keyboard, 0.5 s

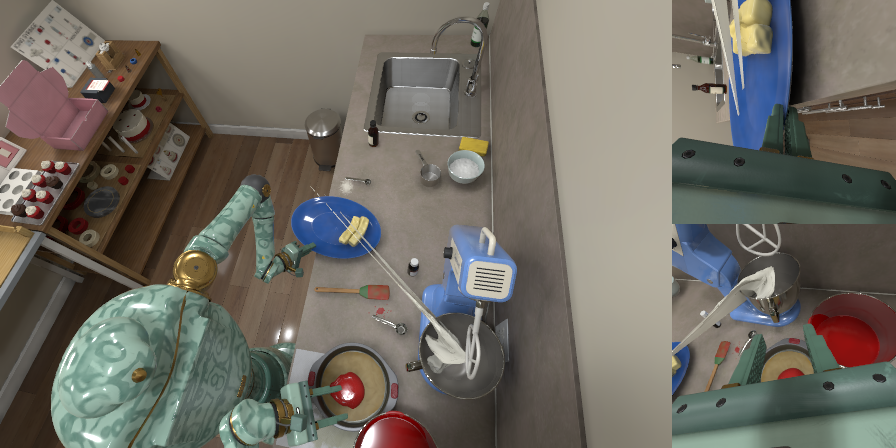R -97 864 6, 80 57 19, 23 0 -97, 46. L -234 1199 537, 65 48 59, -34 88 -34, 4. Base. Camera 2130, -10 88 46, 99 12 0

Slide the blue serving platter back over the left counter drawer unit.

L> a31 w43 e19 x3 B 0 0 -0.1
